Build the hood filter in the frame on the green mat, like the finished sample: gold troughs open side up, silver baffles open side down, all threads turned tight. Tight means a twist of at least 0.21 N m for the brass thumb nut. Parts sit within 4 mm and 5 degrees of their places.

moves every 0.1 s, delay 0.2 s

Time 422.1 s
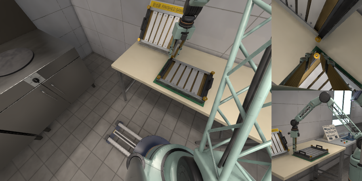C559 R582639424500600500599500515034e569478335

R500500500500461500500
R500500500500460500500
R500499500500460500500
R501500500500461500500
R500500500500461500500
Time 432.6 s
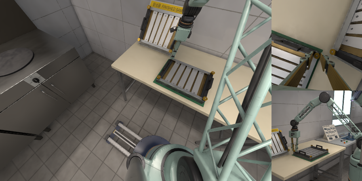C559 R582639424500600500519500598035e569478335

R500500500500460500500
R501500500500460500500
R501500500500460500500
R500499499500460500500
R500500500500469500500
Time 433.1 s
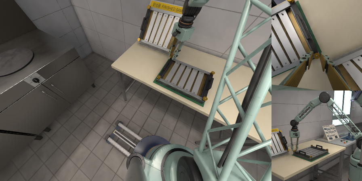C559 R582640424500600500445501584035e569478335

R500500500500485500500
hold
hold
R500500500500501500482
hold
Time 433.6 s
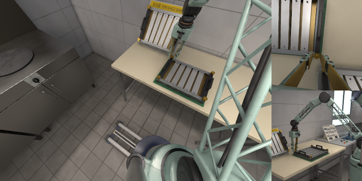C559 R582639424500600500419501559035e569478335

hold
hold
hold
hold
R500500500500509500500
R500500500500525500500
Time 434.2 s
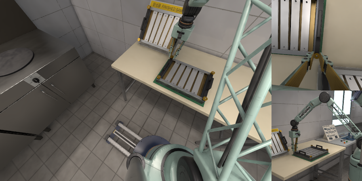C559 R582639424500600500419500559025e569478335

R501500500500536500500
R501500500500539500500
R501500500500540500500
R500500500500540500500
R501500500500540500500
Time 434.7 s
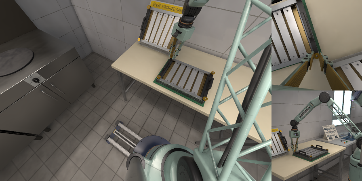C559 R582639424500600500462500592025e569478335

R501500499500540500500
R501500499500539500500
R501500499500539500500
R501500499500540500500
R500500499500540500500
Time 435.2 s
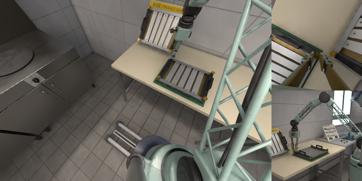C559 R582639424500600500536500593025e569478335

R500500499500540500500
R501500499500539500500
R501500499500539500500
R500500499500540500500
R500500499500540500500
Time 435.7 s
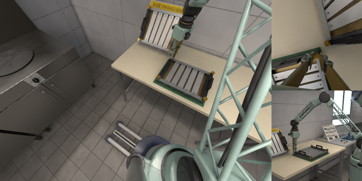C559 R582640424499600500590501544025e569478335

R500500499500539500500
R500500499500539500500
R500499499500540500500
R500499499500540500500
R500499499499540500500
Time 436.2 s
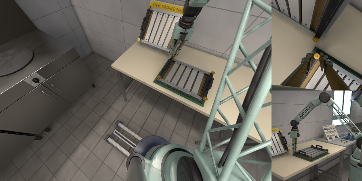C559 R582640424500600500595500470025e569478335

R500499499499539500500
R500499499500539500500
R500499499500540500500
R500499499500540500500
R500499499500539500500
